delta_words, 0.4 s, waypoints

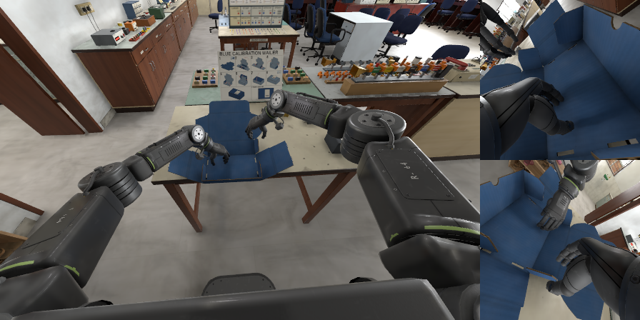R 76 479 538, 13 98 12, -98 11 16, 39, tips 13 13 104, 18 65 105, 3 65 105, -10 65 103, -23 68 92. L -95 575 468, -8 100 -3, -94 -9 -34, 40, tips 13 -13 105, 18 -65 106, 4 -65 105, -11 -66 102, -23 -68 91. Base. Head -4 50. Camera 593, 0 77 64, 100 0 0

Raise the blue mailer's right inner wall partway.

R right 5 down 41 away 5 tipaway 0 open 1t500500500i500500500m500500500r500500500l500500500 L left 2 down 10 near 1 tipnear 1 tipleft 1 open 4t500500500i499495501m499500500r500500500l500500500 B501500500
